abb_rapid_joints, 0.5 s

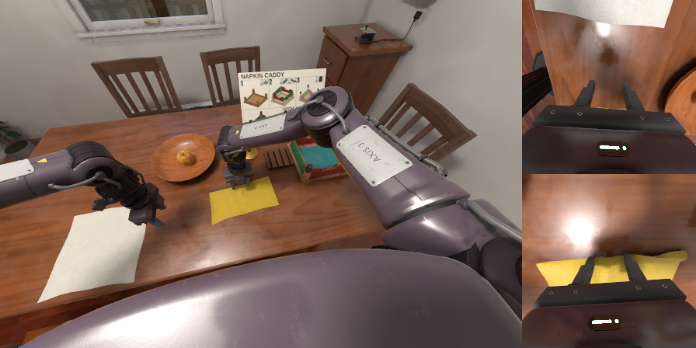R joints 88 -1 -126 64 -56 13 -26, 519 -6 13, 0 0 -100, 9 -100 0, 55. L joints 106 60 -125 117 -67 -3 54, 399 271 109, 0 0 -100, 100 0 0, 51. Torso joints 722. Base. Head -12 56. Camera 125 -13 671, 55 -12 -83, -21 -98 0
T_ROB_R: MoveAbsJ [87.6,-0.9,-125.9,64.2,-55.9,12.6,-25.6], vmax, fine, tool0;
T_ROB_R: g_MoveTo 55.2;
T_ROB_L: MoveAbsJ [105.6,59.9,-125.3,117.0,-66.9,-2.8,54.2], vmax, fine, tool0;
T_ROB_L: g_MoveTo 51.0;
Set_torso [722.2];
Set_base [0.0,0.0,0.0];
Set_head [-11.9,55.9];

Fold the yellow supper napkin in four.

T_ROB_R: MoveAbsJ [87.3,-1.0,-126.1,63.9,-55.8,12.6,-25.7], vmax, fine, tool0;
T_ROB_R: g_MoveTo 45.9;
T_ROB_L: MoveAbsJ [105.6,59.8,-125.2,116.9,-67.0,-2.8,54.2], vmax, fine, tool0;
Set_base [0.0,0.2,0.0];
